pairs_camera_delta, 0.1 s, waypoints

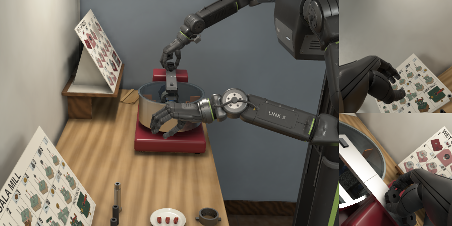R 7 -192 1788, -2 91 41, -97 8 -22, 23, tips 11 22 104, 22 58 105, 5 58 105, -8 33 50, -17 33 45. L -23 46 1110, -61 73 30, 79 55 27, 22, tips 12 -22 104, 18 -57 106, 3 -57 106, -11 -58 102, -23 -59 92. Base. Camera 795, 5 -91 -40

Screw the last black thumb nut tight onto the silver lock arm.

R: position x=-1 y=+0 z=+0 rotation rx=-1.5 ry=+28.6 rz=+14.3 grip=-14 thumb thumb_x=+6 thumb_y=+31 thumb_z=-14 index index_x=-4 index_y=-19 index_z=-7 middle middle_x=-1 middle_y=-17 middle_z=-7 ring ring_x=-1 ring_y=+0 ring_z=-2 little little_x=+0 little_y=+1 little_z=-2 | L: position x=+1 y=-1 z=+1 rotation rx=+0.1 ry=+0.0 rz=-0.3 index index_x=+0 index_y=+0 index_z=+0 middle middle_x=+0 middle_y=+0 middle_z=+0 little little_x=-1 little_y=+0 little_z=+0 | base forward=+0 left=+0 turn_left=+0.0
